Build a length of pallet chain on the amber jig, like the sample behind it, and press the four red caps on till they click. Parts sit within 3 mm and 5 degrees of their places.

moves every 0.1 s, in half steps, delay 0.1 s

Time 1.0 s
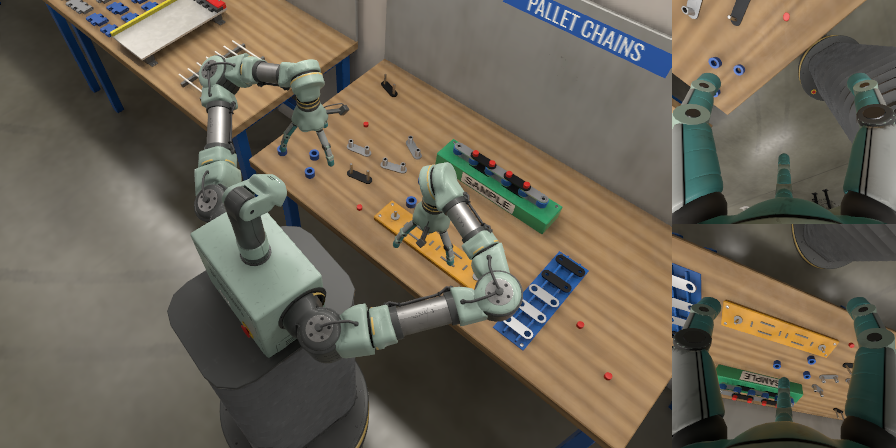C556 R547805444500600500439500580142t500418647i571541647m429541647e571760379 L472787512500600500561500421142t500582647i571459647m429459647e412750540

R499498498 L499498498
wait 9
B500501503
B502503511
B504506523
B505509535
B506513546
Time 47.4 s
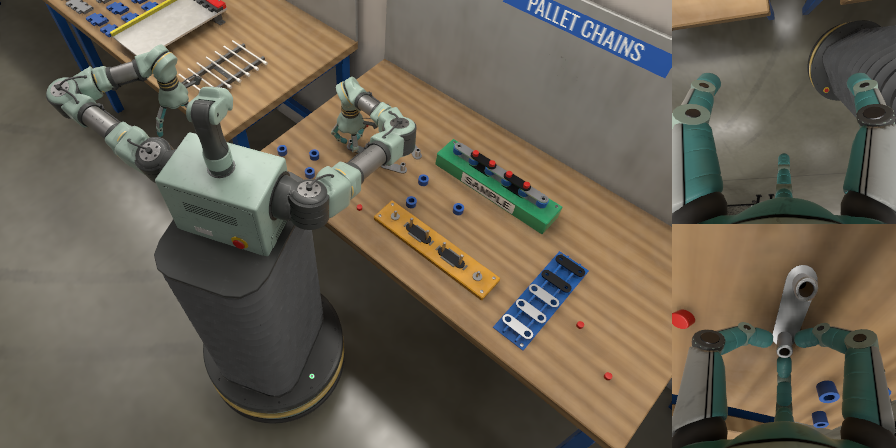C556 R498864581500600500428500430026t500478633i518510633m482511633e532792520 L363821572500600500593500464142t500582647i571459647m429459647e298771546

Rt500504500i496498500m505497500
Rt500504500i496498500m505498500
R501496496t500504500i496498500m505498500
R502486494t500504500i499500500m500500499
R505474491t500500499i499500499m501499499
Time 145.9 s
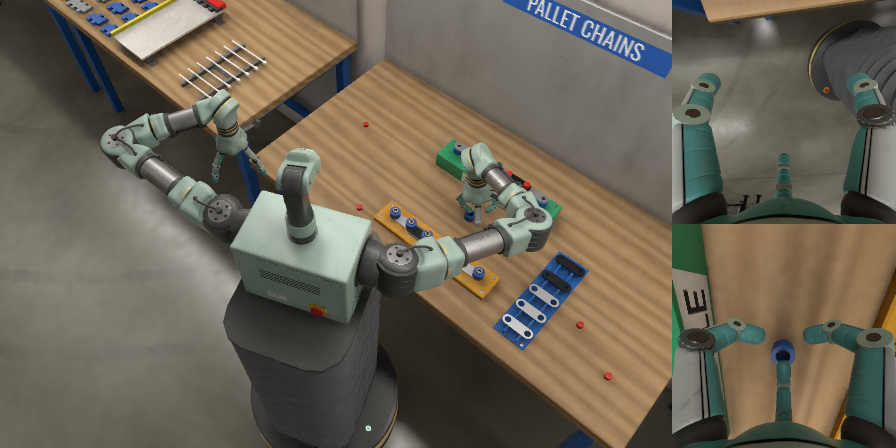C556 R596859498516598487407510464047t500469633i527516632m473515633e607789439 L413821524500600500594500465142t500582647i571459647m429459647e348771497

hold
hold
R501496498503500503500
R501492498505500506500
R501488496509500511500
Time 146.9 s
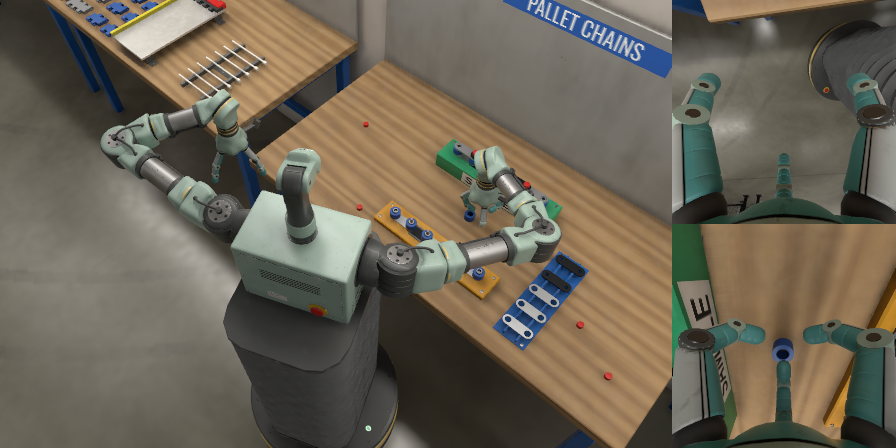C556 R598856497507600495407505464047t500469633i527516632m473515633e610789431 L413821524500600500594500465142t500582647i571459647m429459647e348771497

R499492498
R501494498503500503500
hold
hold
hold
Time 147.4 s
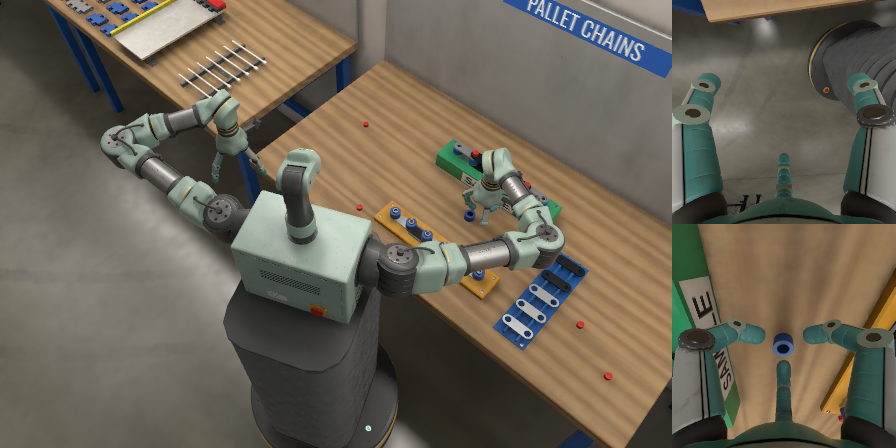C556 R598854497500600500407500464047t500469633i527516632m473515633e611790428 L413821524500600500594500465142t500582647i571459647m429459647e349771498

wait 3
R496496501500496500500t500496505i506503507m495504507
R490494505500490500500t500493507
R482496513500478500500i505503506
R475502520500470500500t500495504
R472508525500464500500t500499501
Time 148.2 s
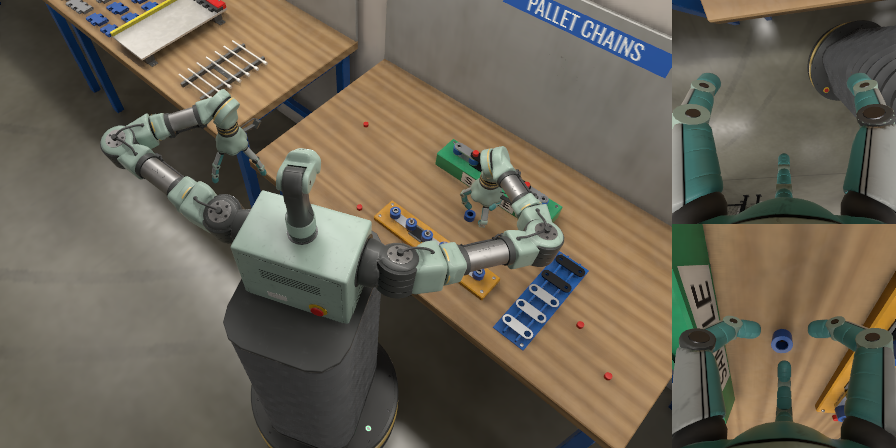C556 R597854498500600500409500459059t500463639i533519639m468519640e611789429 L413821524500600500594500465142t500582647i571459647m429459647e349771498

R472514525500466500500t500498501
R478514519500472500500t500501499
R485514510501482498500
R493508504t500501499
R496504499500496500500
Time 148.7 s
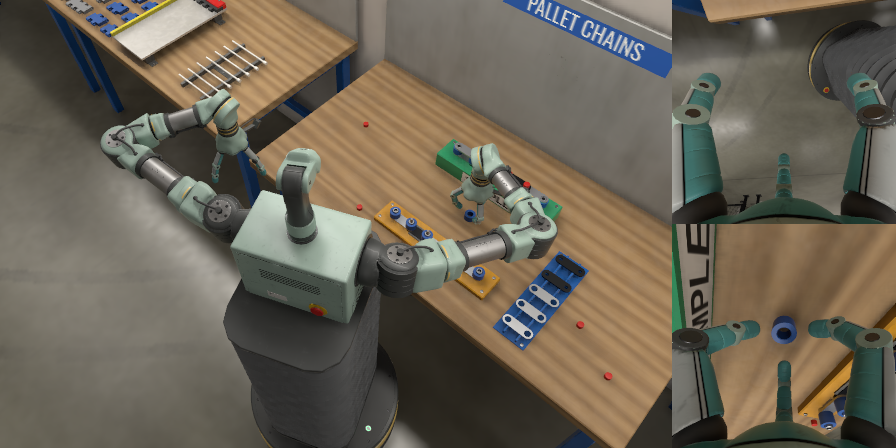C556 R591857503500600500421500439060t500462640i533519639m467519640e609790435 L413821524500600500594500465142t500582647i571459647m429459647e349771498

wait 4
R501496498
hold
hold
hold
R501508498t500502498i496498495m503498495
R501518498t500504495i495497494m504497494
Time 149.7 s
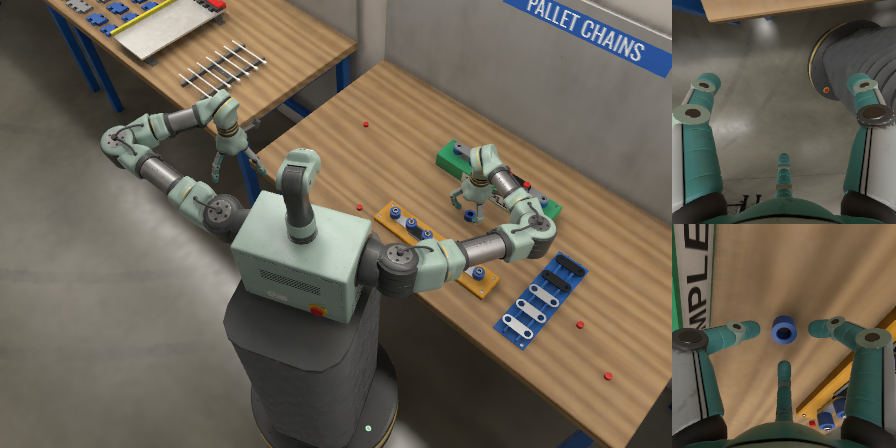C556 R591858503500600500421500438060t500462639i533519639m467519640e609791436 L413821524500600500594500465142t500582647i571459647m429459647e348771497

R498532499t500504495
R498538499i496498496m504497496
R500538500502500499500t500501498i496498498m504498498
R501530498t500501498i496498499m504498499
R501516498t500502499i496497500m505497500
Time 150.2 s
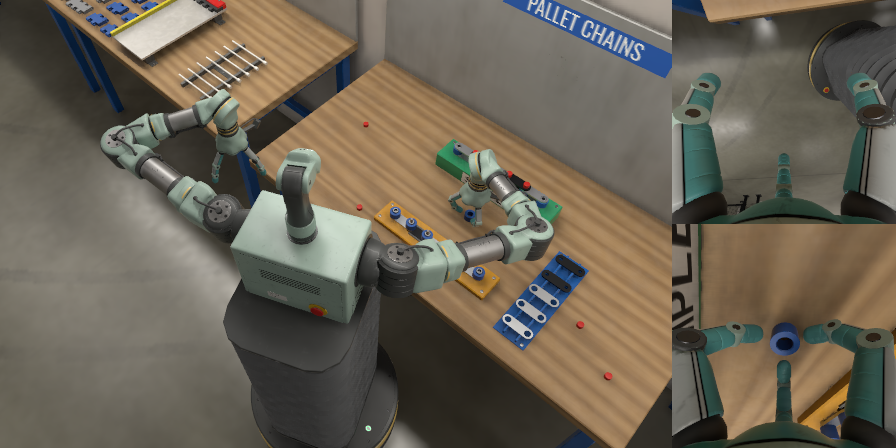C556 R591863504500600499421500438049t500467634i527516633m472516633e608794436 L413821524500600500594500465142t500582647i571459647m429459647e349771498

Rt500503499i496498500m505497500
Rt500504500i496498500m505497500
R499498498t500504500i496498500m505497500
Ri496497500m505497500
R499496498t500506500i496497500m505497500
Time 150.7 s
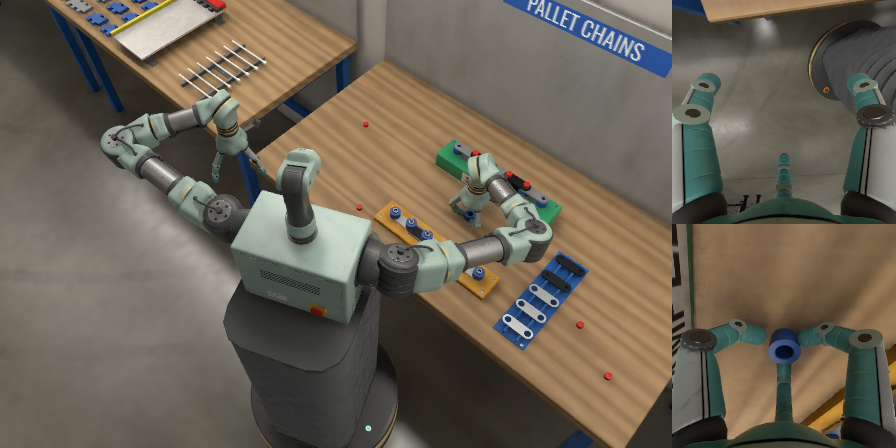C556 R591867504500600500421501438036t500471633i521512633m480512633e608796436 L413821524500600500594500465142t500582647i571459647m429459647e349771498

R501486496i496497500m505497500
R498476491t500501499i499500499m501499499
R491462472500498500500t500505496i491495494m509494493
R484454449500496500500t500512492i483491487m516490486
R476448420500494500500t500516491i479488484m521488483
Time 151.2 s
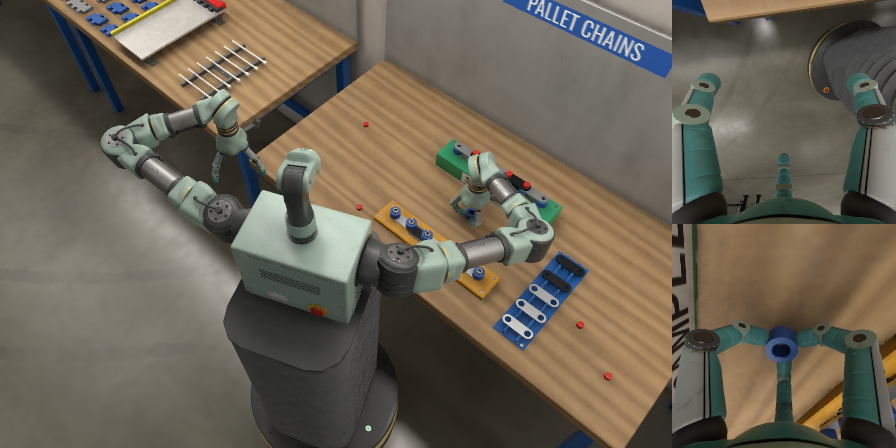C556 R591864502501600500421501438029t500473633i519511633m483510633e608794434 L413821524500600500594500465142t500582647i571459647m429459647e349771498

R470446402500492500500i481488485m520489484
R466448390499492502500
R464452387499490502500
R463456385498490501500
R463460385498490499500
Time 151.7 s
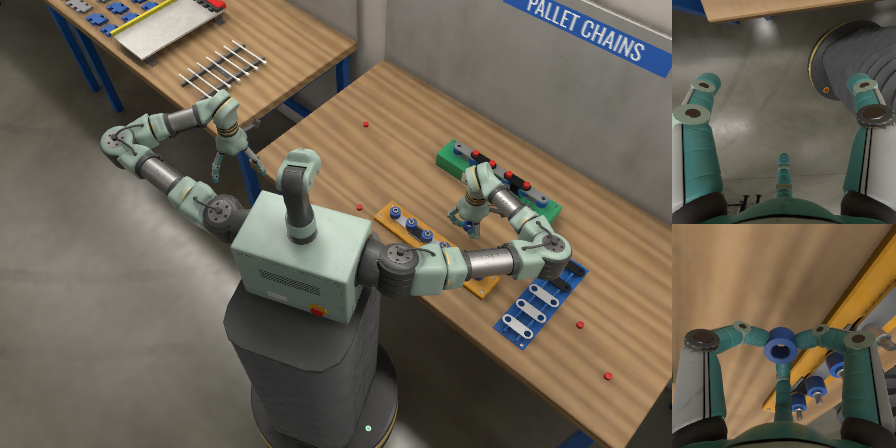C556 R585854485501600501424501434028t500474632i517511632m483509632e613788418 L413821524500600500594500465142t500582647i571459647m429459647e348771497

R466466394498492499500
R471476406499494502500
R478490431499494502500
R486500454
R492502479
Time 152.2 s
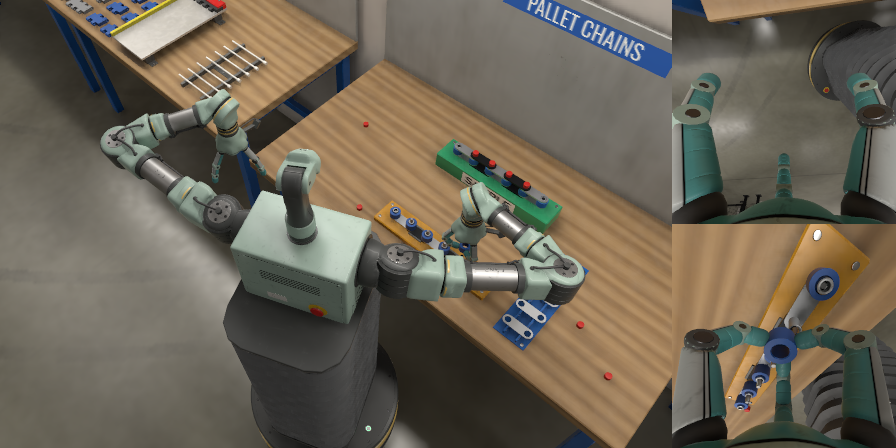C556 R578847460500600501429501429028t500474632i517511632m483509632e614783400 L413821524500600500594500465142t500582647i571459647m429459647e349771498

hold
hold
R499498498
hold
Ri482487486m521490484
hold
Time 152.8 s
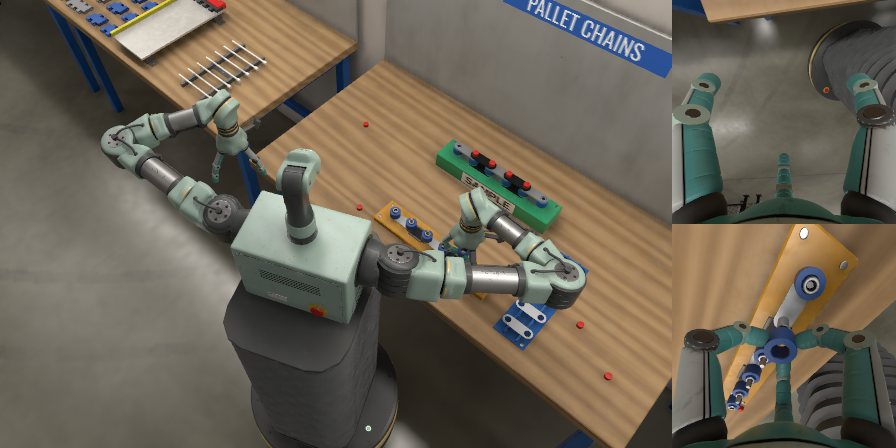C556 R577847458500600500430500429028t500474632i517511632m483509632e614783398 L413821524500600500594500465142t500582647i571459647m429459647e349771498

hold
hold
R499508498
R497518497
R497526497
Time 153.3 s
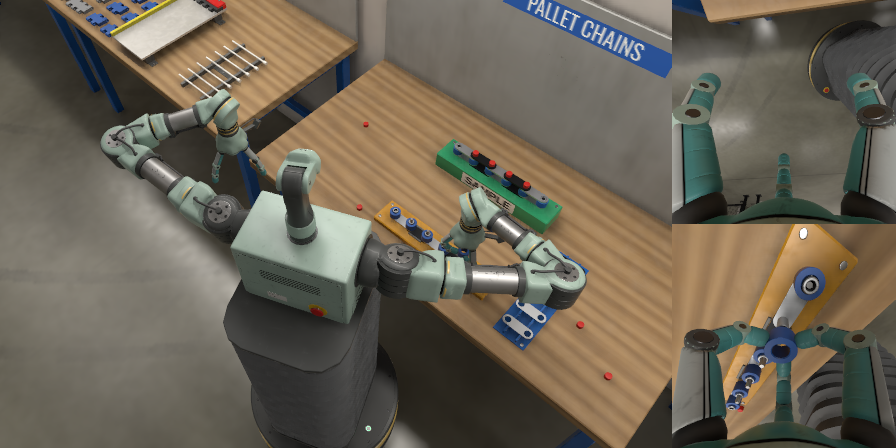C556 R577847458500600500430500429028t500474632i518511632m483509632e614783398 L413821524500600500594500465142t500582647i571459647m429459647e349771498

R499526498
R499522498
R499518498
R499518498
R501522498
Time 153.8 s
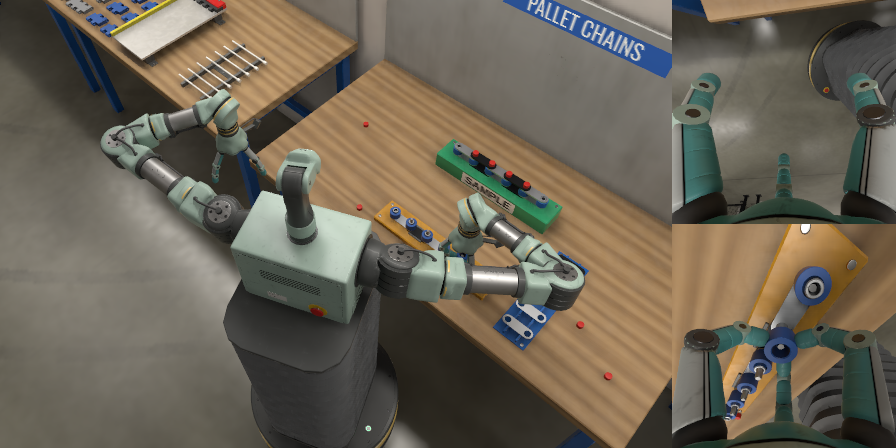C556 R576853457500600500430500429028t500474632i518511632m483509632e614785399 L413821524500600500594500465142t500582647i571459647m429459647e349771498

R501526498
R501526498
R499522498
R501514498
R499508498
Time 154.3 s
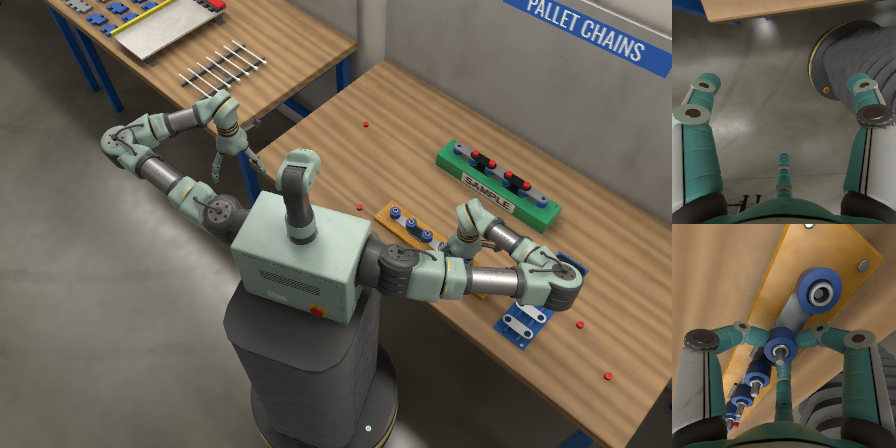C556 R576859457500600500430500429028t500474632i518511632m483509632e614787399 L413821524500600500594500465142t500582647i571459647m429459647e349771498

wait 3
R501500498t500512494i485490490m516493489
Rt500504498i494496497m506497497
R501498498t500499500i501500500m499500500
Rt500498500i502501500m498501500
Rt500496500i503502500m497502500
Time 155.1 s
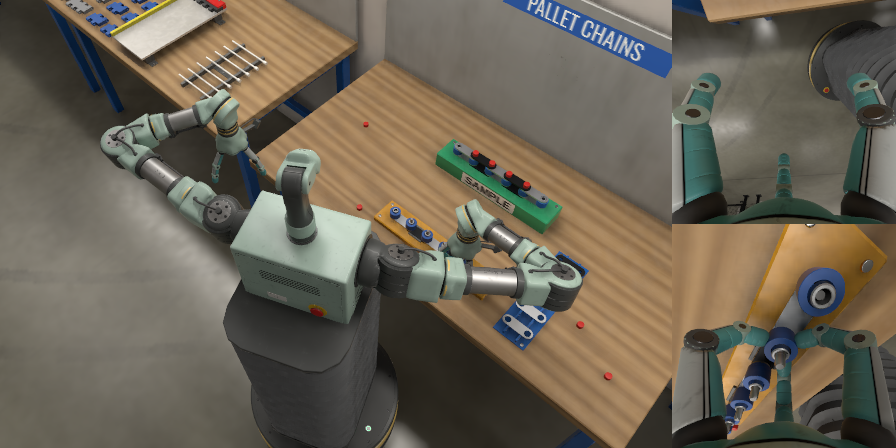C556 R576859457500600500430501429029t500474632i518511632m483510632e614788399 L413821524500600500594500465142t500582647i571459647m429459647e349771498

R499496498t500496500i504502500m496502500
R499486498t500492504i510506503m488507503
R499472498t500495503i509505503m490506503
R498454499t500497502
R501442496
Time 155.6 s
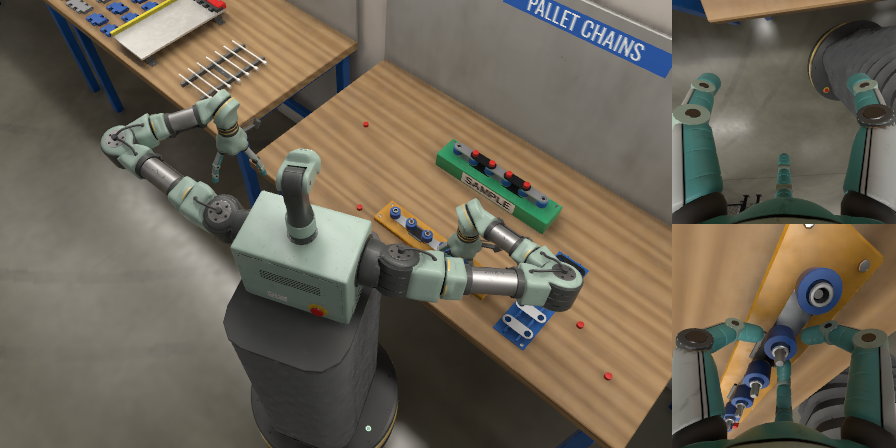C556 R576858457500600500430500429044t500467634i525515633m476514634e614787399 L413821524500600500594500465142t500582647i571459647m429459647e349771498

R515444484
R533458464500498500500
R557474440
R575486422500496500500
R586494413
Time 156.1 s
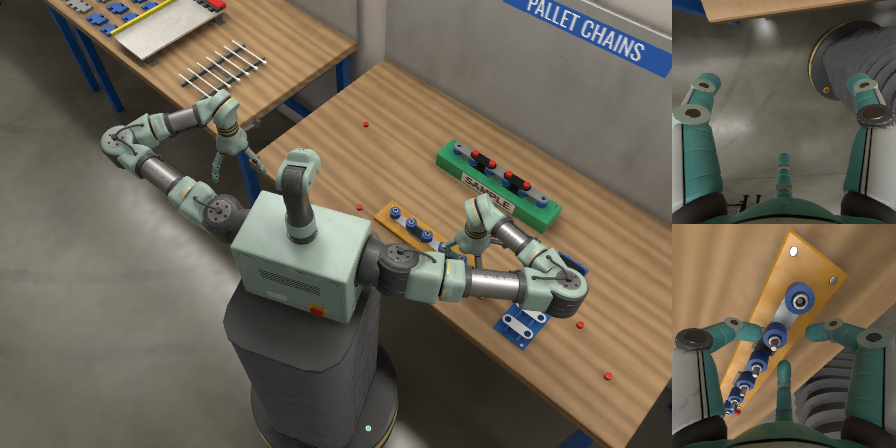C556 R581848453500600501430501428052t500466635i529517635m471517635e613782390 L413821524500600500594500465142t500582647i571459647m429459647e349771498

R589500409500496500500
R589504411e461470399
R587508411498496499500e459476407
R587512411
R585514410498496499500
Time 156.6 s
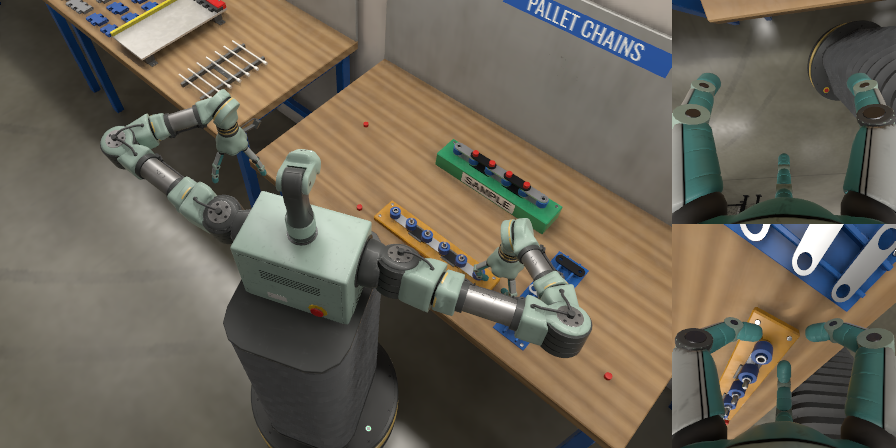C556 R601848434500600501432500427052t500466635i529517635m471517635e606774365 L413821524500600500594500465142t500582647i571459647m429459647e349771498

R578518419
R566520430
R546520451
R530516469
R513510485
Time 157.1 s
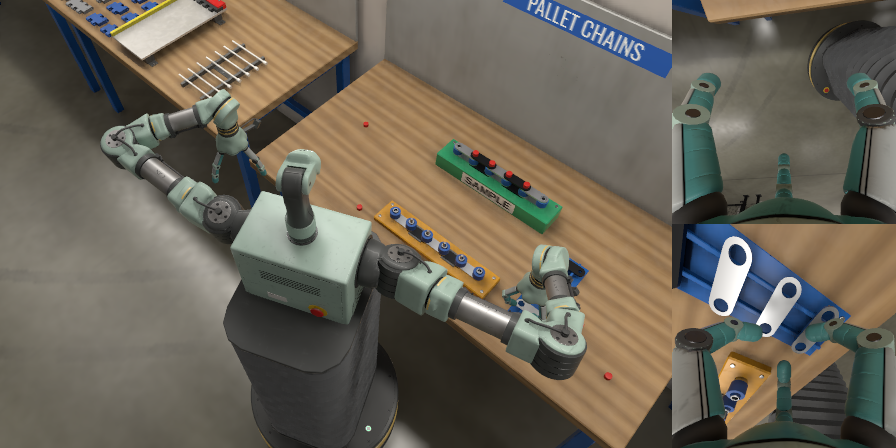C556 R617853417500600500433500425052t500466635i529517635m471517635e599770354 L413821523500600500594500465142t500582647i571459647m429459647e349770498

hold
R499498498500498500500
hold
hold
hold
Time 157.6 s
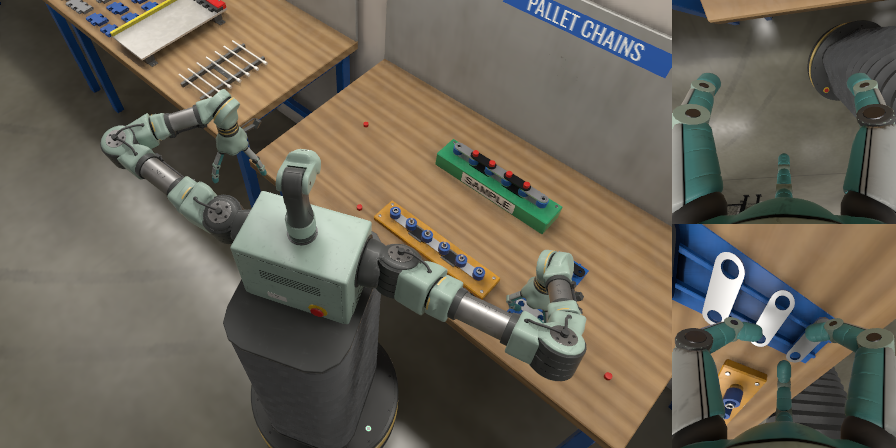C556 R619854416500600500434500425052t500466635i529517635m471517635e599769354 L413821524500600500594500465142t500582647i571459647m429459647e349770498

hold
hold
R498498501
hold
R498498501
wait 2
Rt500497503i494496503m506496503
hold
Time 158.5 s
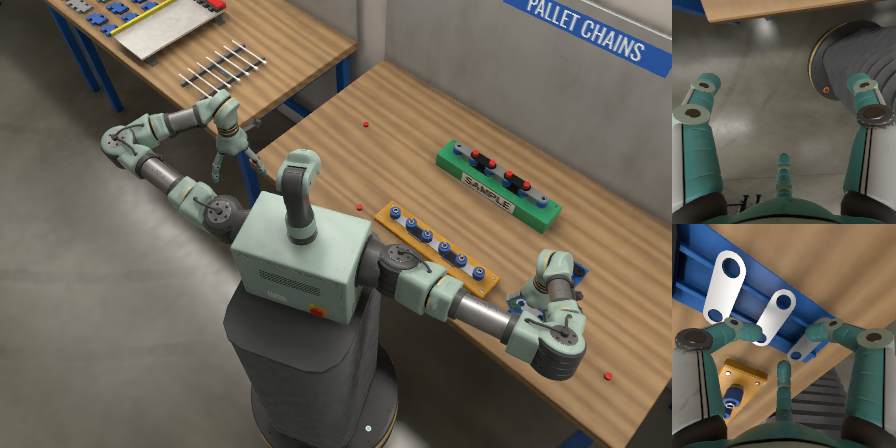C556 R619854416500600500434500425052t500466635i529517635m471517635e599769354 L413821524500600500594500465142t500582647i571459647m429459647e349770498

Ri494496503m506496503
Rt500498502i494496502m506496502
Rt500498502i494496502m507497502
Rt500498502i493497502m507497502
Rt500499502i493497502m507496502
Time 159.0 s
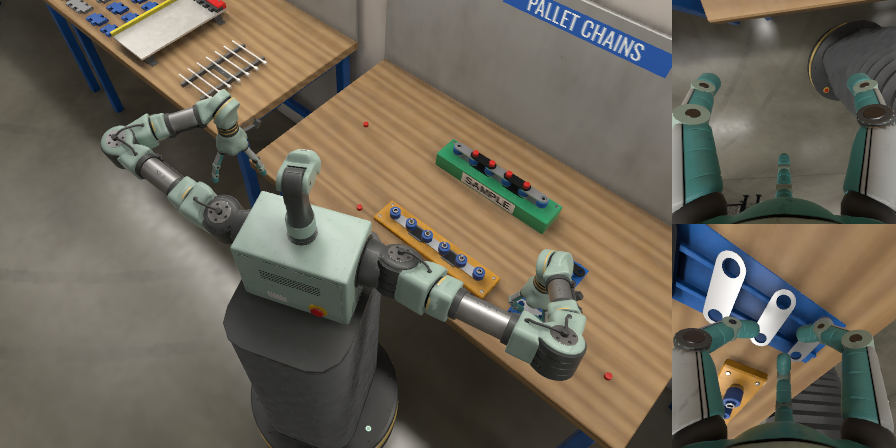C556 R619854416500600500434500425041t500461639i521511640m480512640e599769354 L413821524500600500594500465142t500582647i571459647m429459647e349770498

Ri493497501m506496501
Rt500499501i493496501m506496501
Rt500497502i493496501m507496501
Rt500495503i493496501m507496501
Rt500494504i493496501m507496501
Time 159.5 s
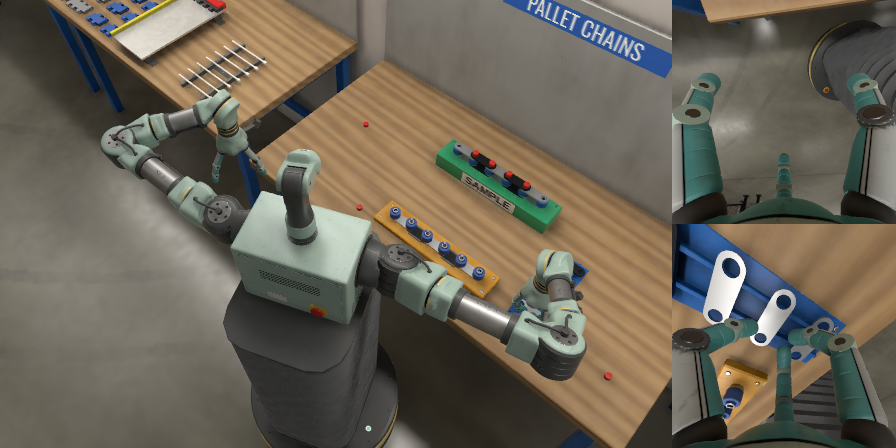C556 R619854416500600500434500425029t500459642i511507642m489506642e599769354 L413821524500600500594500465142t500582647i571459647m429459647e349770498

Rt500494503m505497501
Ri497498500m503498500
R498504499500504500500t500495502i499499501m501500501
R498514499501506498500m500501501
R498526499501508498500
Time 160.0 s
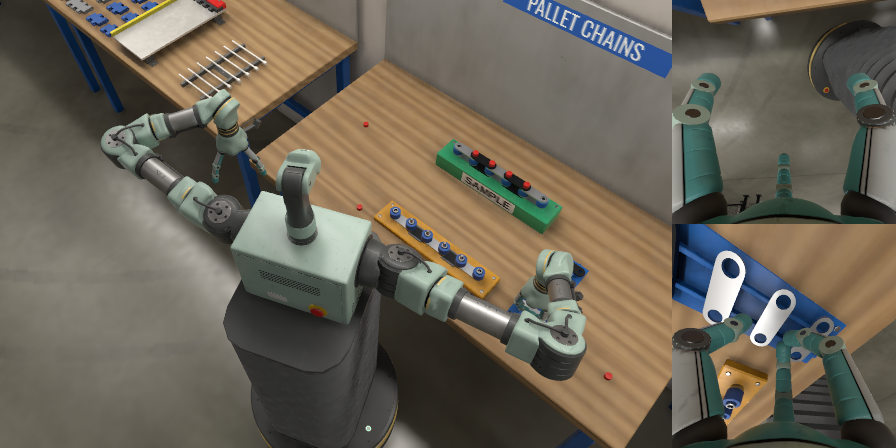C556 R619855416500600500433500426028t500451646i507504644m493503644e599769354 L413821524500600500594500465142t500582647i571459647m429459647e349770498

R498532499501508498500i500500501m499501501
R498530499m499501502e507516510
R498526499i501501502
hold
R499504498
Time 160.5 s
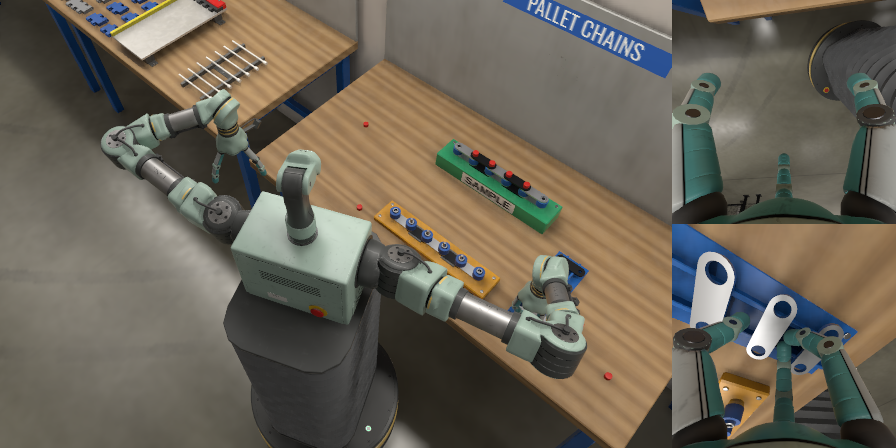C556 R619861416501600500430500428031t500449647i508504646m491505647e600772355 L413821524500600500594500465142t500582647i571459647m429459647e349771498

hold
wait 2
R498498499t500510500
Rt500505502
hold
Rt500503502
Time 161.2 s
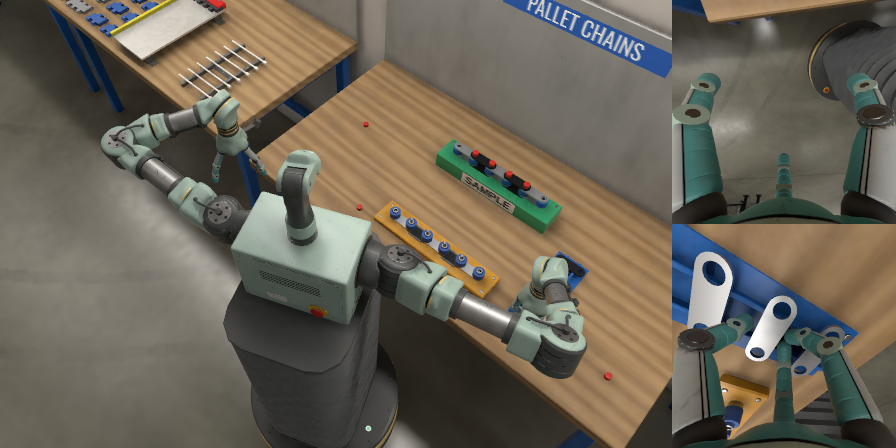C556 R619862416501600500430500428028t500453647i508505647m492505647e600772356 L413821524500600500594500465142t500582647i571459647m429459647e349771498

Rt500504502
Rm499500500
Rt500505501m499500499
Rt500506501
Rt500507500
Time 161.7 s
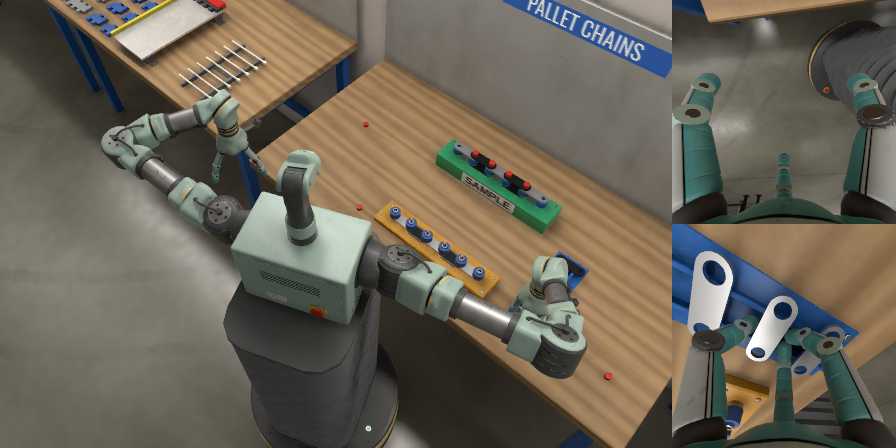C556 R619862416501600500430500428025t500459650i508505647m492505646e600772356 L413821524500600500594500465142t500582647i571459647m429459647e349771498

Rt500507500m500500501
Rt500508500m500499501
Rt500508500i501499500m502497501
Ri501497499
R499496498i501496499m501495500
R499484498i501494499m500494499
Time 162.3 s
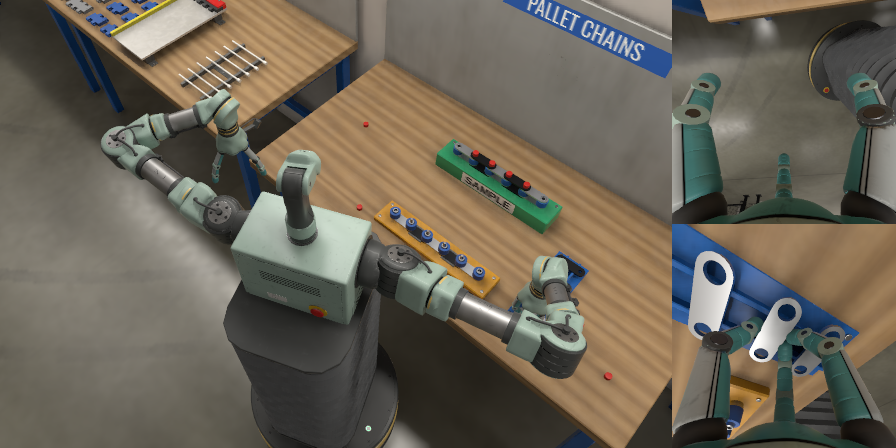C556 R618862416501600500430500428022t500464652i509506647m492506647e600772356 L413821524500600500594500465142t500582647i571459647m429459647e349771498

R496470501m497495499
R484450512
R467438528
R442436550
R422444569
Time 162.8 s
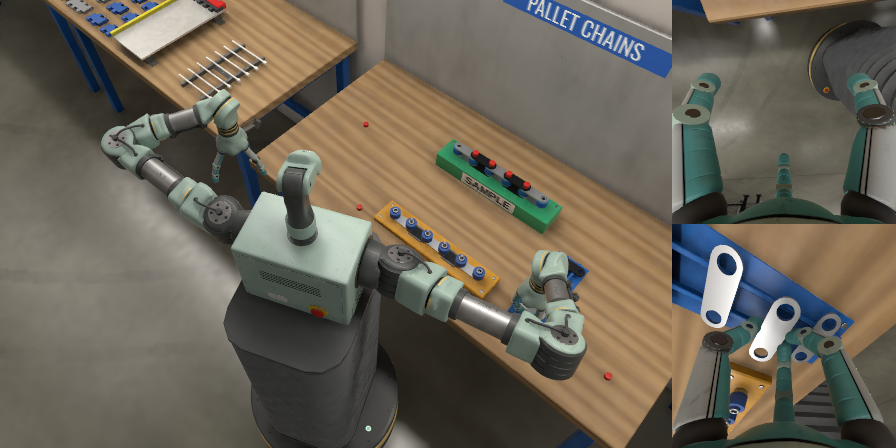C556 R617857417501600500430500428022t500463652i509505647m491505647e599771355 L414820524500600500594500465142t500582647i571459647m429459647e349771498

R406456581
R402464584
R400472585
R400480585
R406488581
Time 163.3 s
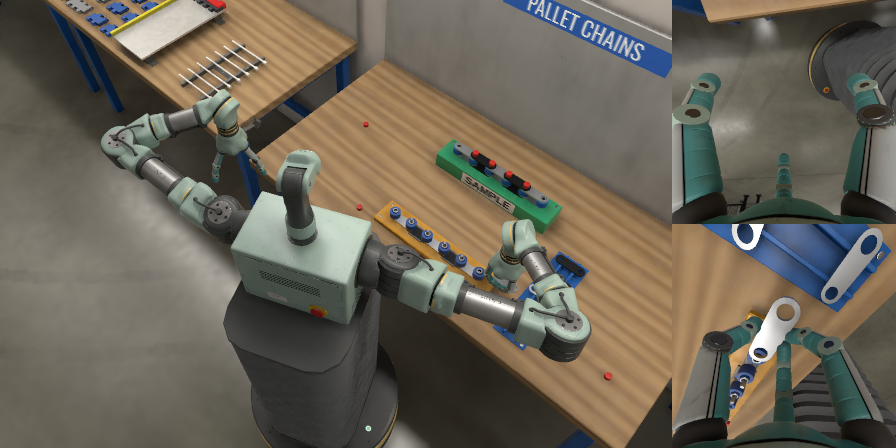C556 R597846435501600500430501428022t500463652i509505647m491505647e606774366 L413821524500600500594500465142t500582647i571459647m429459647e349771498

R417496571
R439504553e525524586
R459508532e516514561
R480506513
R493504504502498501500
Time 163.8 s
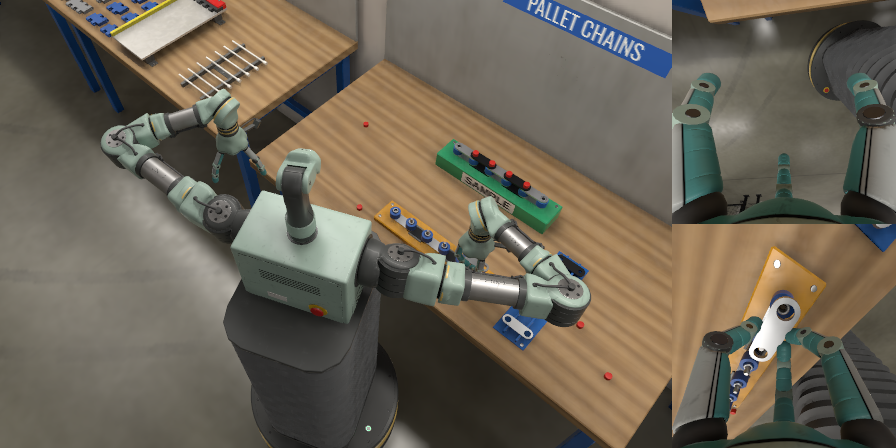C556 R581845449501600500430500428022t500463652i509505647m491505647e613780387 L413821524500600500594500465142t500582647i571459647m429459647e349770498

hold
hold
hold
R499496498
hold
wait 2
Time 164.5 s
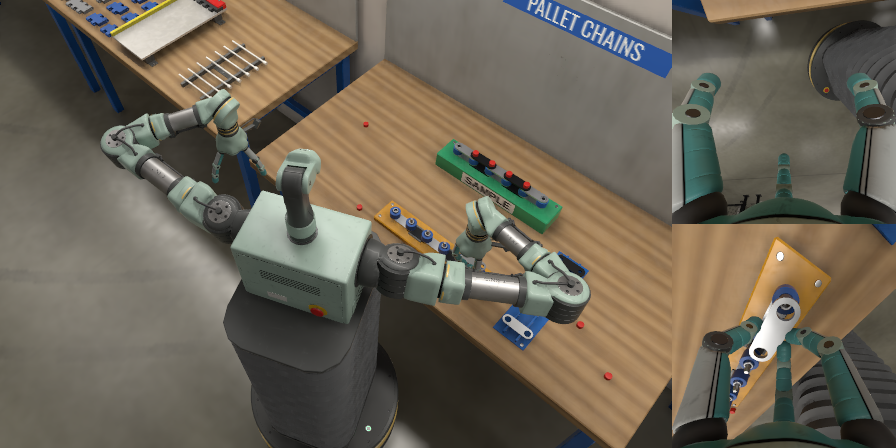C556 R580846450501600500431500428022t500463652i509505647m491505647e613781388 L413821524500600500594500465142t500582647i571459647m429459647e349771498

hold
hold
hold
hold
R501498498
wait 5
R501506496505502497500
R499514496507502496500
R499522496507500496500
R499522498
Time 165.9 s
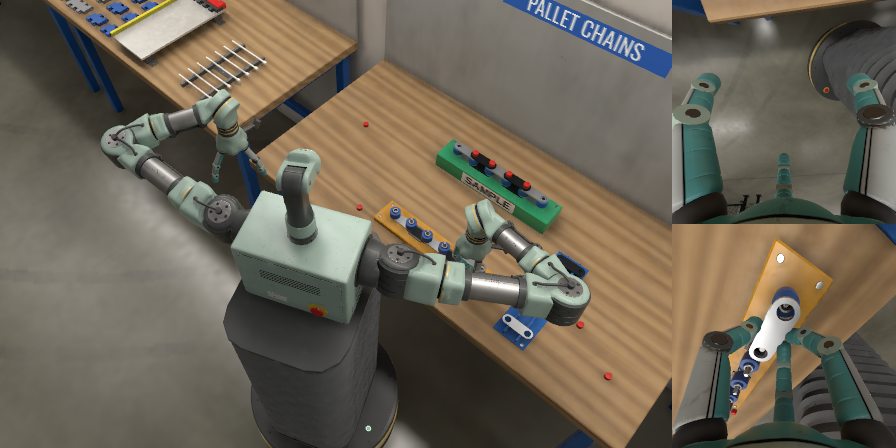C556 R580848450502600503430503428022t500463652i509505647m491505647e613781387 L413821524500600500594500465142t500582647i571459647m429459647e349771498

R501518498
R501512498
R499508498
R499506498
R499506498
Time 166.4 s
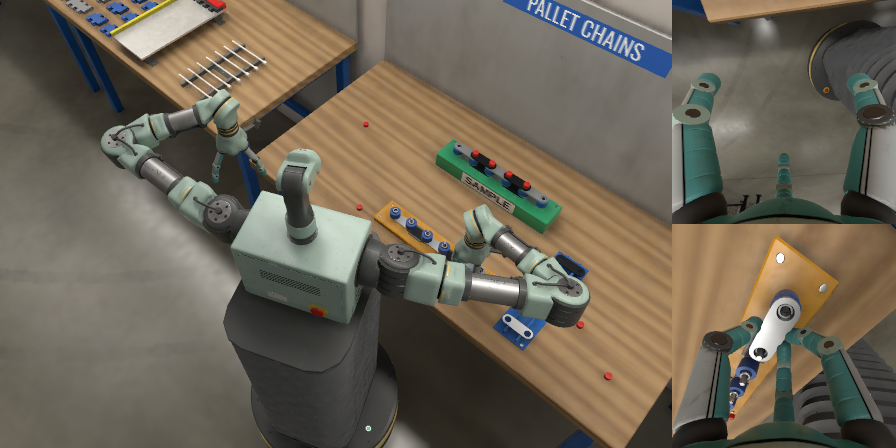C556 R580852450502600504431504428022t500463652i509505647m491505647e613781387 L413821524500600500594500465142t500582647i571459647m429459647e349771498

R499504498
R499504498
hold
hold
R500500500
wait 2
R499498498
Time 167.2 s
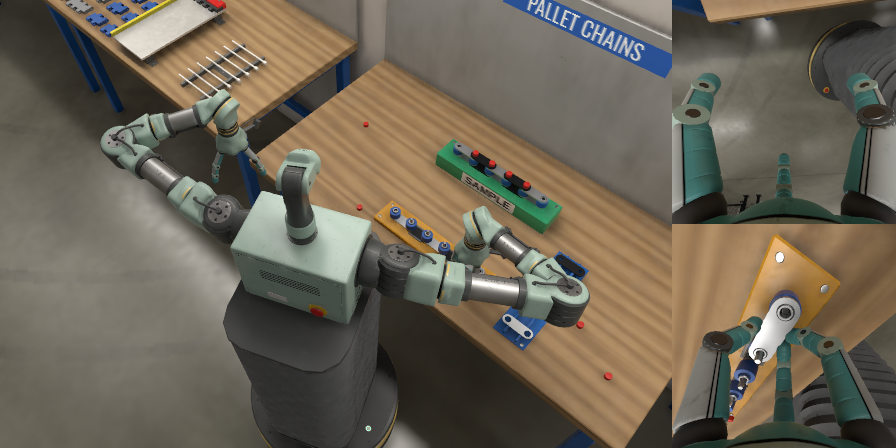C556 R580853450503600504431505428022t500464652i509505647m491505647e613782387 L413821524500600500594500465142t500582647i571459647m429459647e349771498

Rt500494499i499500500m501500499
Rt500493500
Rt500492500i499501500m502501499
Rt500491500
Rt500492499m501500500
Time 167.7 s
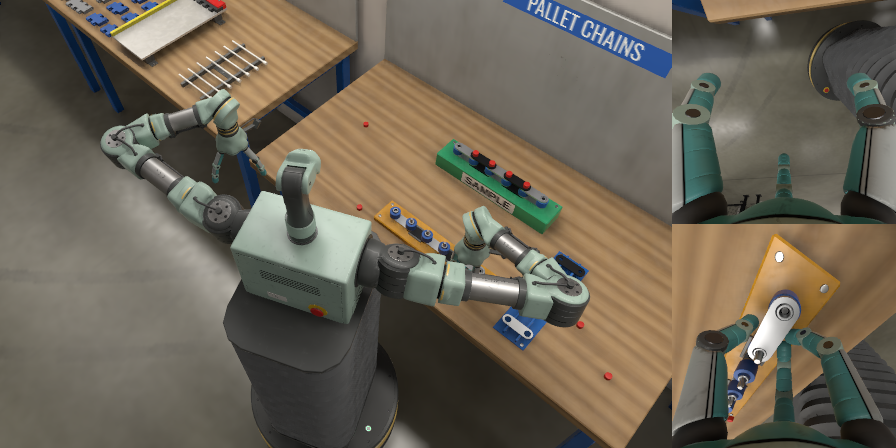C556 R580853449502600504431504428026t500457652i508505647m492505646e613782387 L413821524500600500594500465142t500582647i571459647m429459647e349771498

Rt500493499m499499500
Rt500497498i500499500
Rt500497498
Rt500497498m499500501
Rt500497498
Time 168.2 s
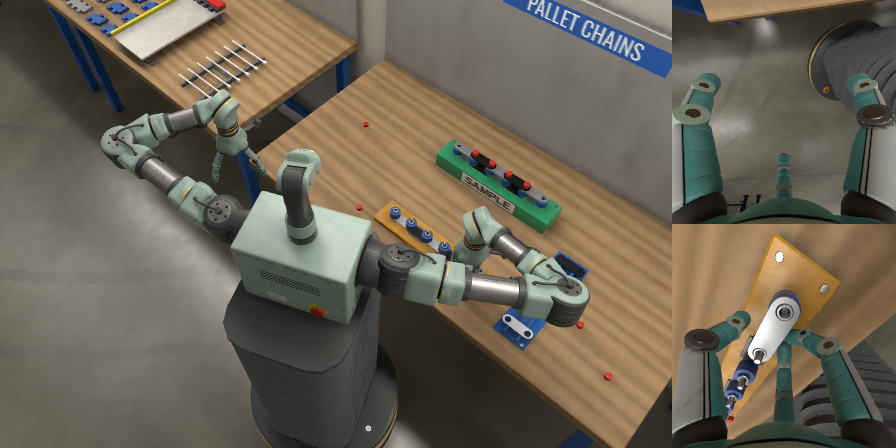C556 R580853449502600504431504428031t500449650i508505647m492505646e613782387 L413821524500600500594500465142t500582647i571459647m429459647e349771498

hold
hold
R501486498
R501474498i501500500
R510464495
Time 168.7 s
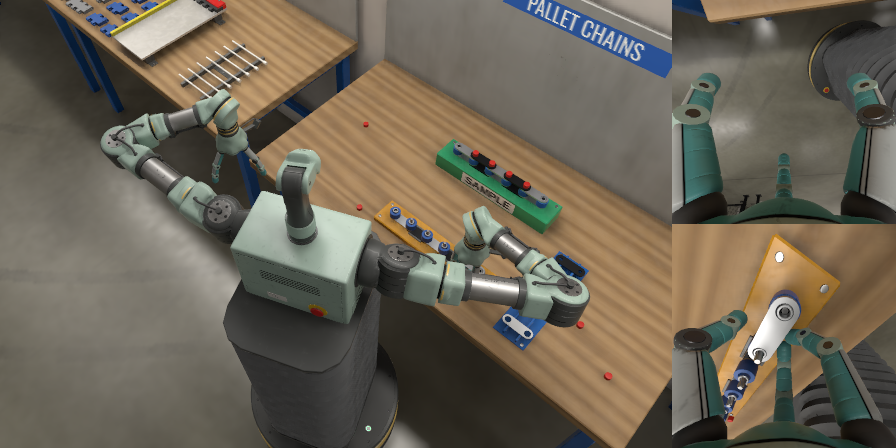C556 R580853449502600504431504428034t500446648i508505647m491505647e613782387 L413821524500600500594500465142t500582647i571459647m429459647e349771498

R522462488
R551470475499502502500t500502499m501500499
R578478462t500503499
R601492453498502501500
R609500449498500501500
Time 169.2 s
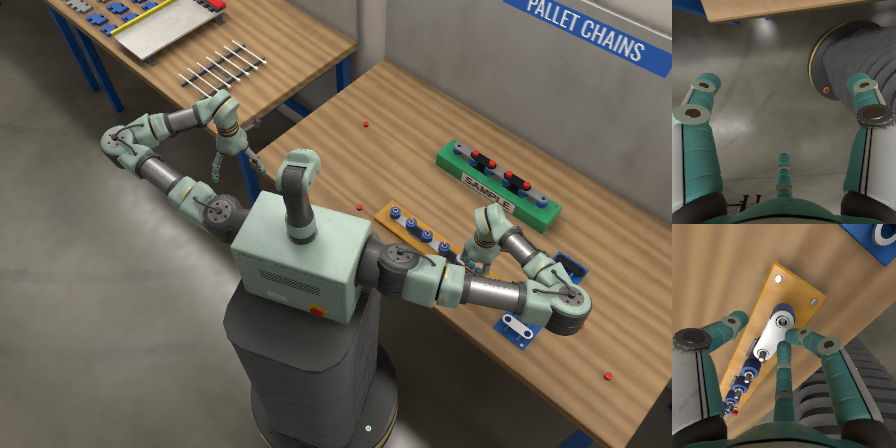C556 R588846446502600504430504429033t500447647i509505647m492505647e611778379 L413821524500600500594500465142t500582647i571459647m429459647e349771498

R613508448496500501500t500501500
R613512450e482488455
R611516447498500501500e485496466
R609518449498500501500
R599522454
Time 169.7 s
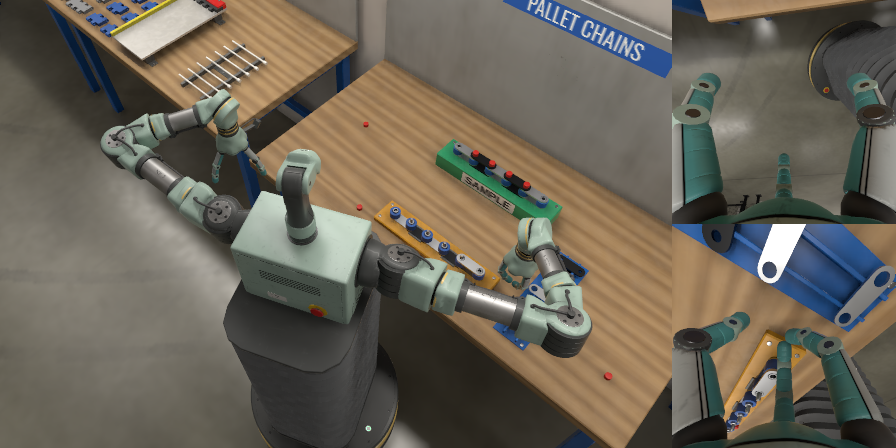C556 R610848437501600501430501429031t500449647i509505647m492505646e606774366 L413821524500600500594500465142t500582647i571459647m429459647e349771498

R583524460
R558524471498502499500
R535518481
R515510492
hold
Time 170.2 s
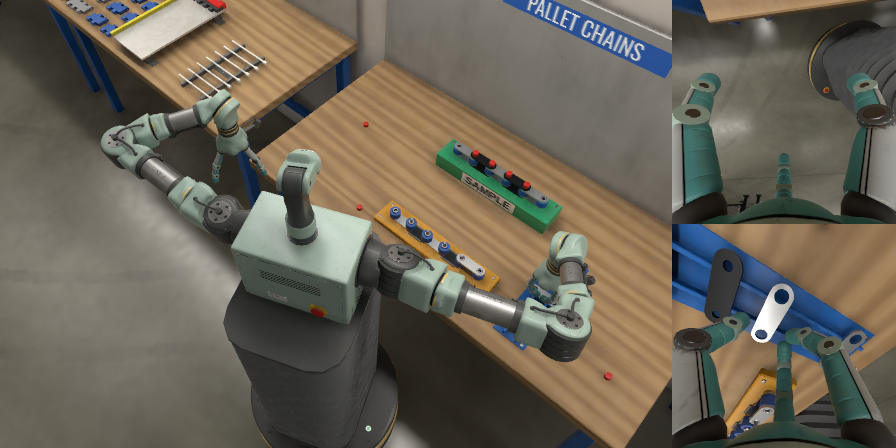C556 R629854428499600500429499429031t500449647i509505647m492505646e606774365 L414821524500600500594500465142t500582647i571459647m429459647e349771498

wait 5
R498496499
hold
hold
R498498499
hold
hold
R498506499
R498514499501498498500
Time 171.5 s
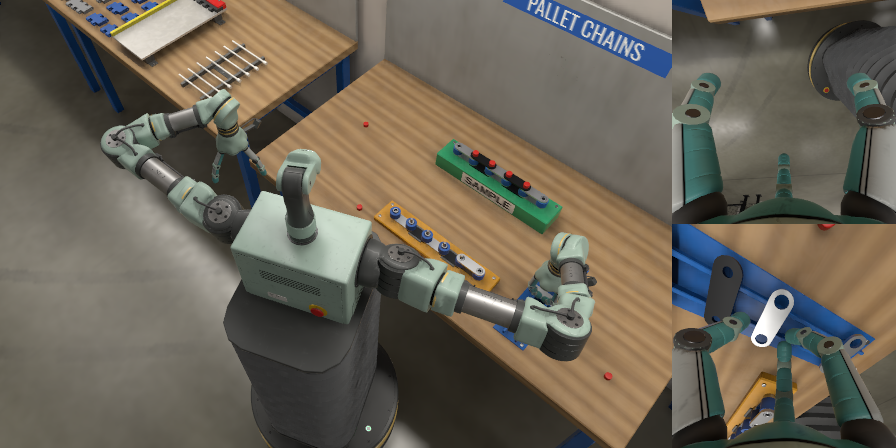C556 R630854428500600500429500429031t500449647i509505647m492505646e606774365 L413821524500600500594500465142t500582647i571459647m429459647e349770498

R498526499
R498532499
R498532499
R498524499
R498514499
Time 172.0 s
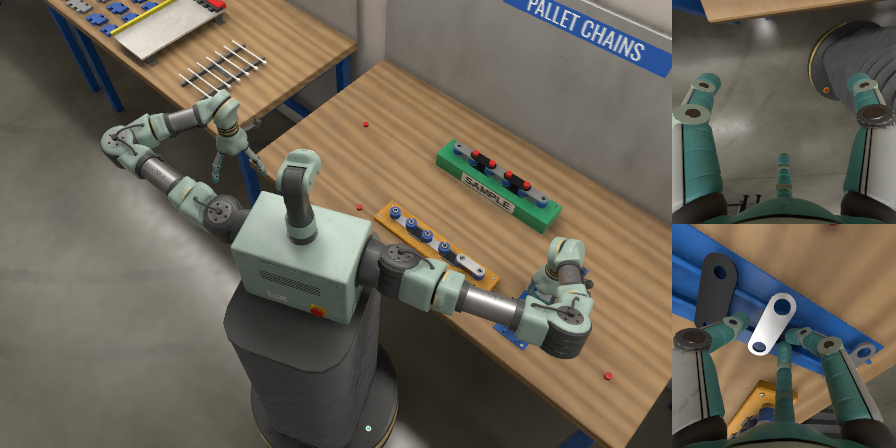C556 R630860428500600500430500429031t500449647i509505647m492505646e606775367 L413821524500600500594500465142t500582647i571459647m429459647e349770498

hold
hold
Rm499500501
Rm498499501
Rt500511499i499500500
Rt500506501m497499501
